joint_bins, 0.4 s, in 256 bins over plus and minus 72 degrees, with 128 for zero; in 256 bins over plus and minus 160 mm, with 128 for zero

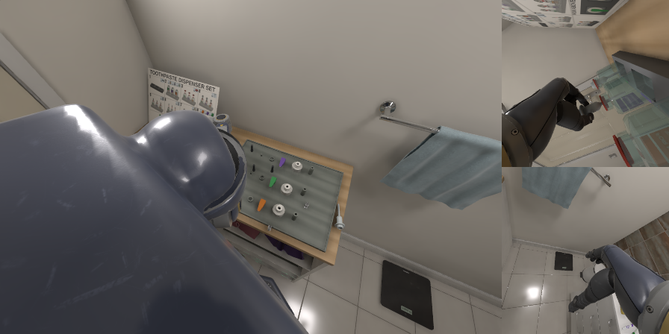R joints 50 34 -14 117 35 -115 -17, 412 -359 290, 0 0 -100, 100 9 0, 96, tips 15 -12 123, 21 106 124, 4 106 125, -13 107 122, -28 104 102. L joints 61 39 6 41 -88 -84 17, 78 719 159, -98 -12 -18, 13 -99 -3, 7, tips 15 -31 124, 16 -60 125, 7 -45 63, -10 -42 56, -22 -42 51. Torso joints 668. Base. Head 58 53. Camera 72 64 720, 32 50 -80, 85 -53 0

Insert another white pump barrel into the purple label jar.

128 128 128 128 128 128 128 255 128 128 128 128 128 128 128 128 128 128 128 128 128 128 128 129 130 127 117 127 129 137 0 128 128 128 128 128 128 128 128 128 128 128 128 128 128 128 128 128 128 128 128 128
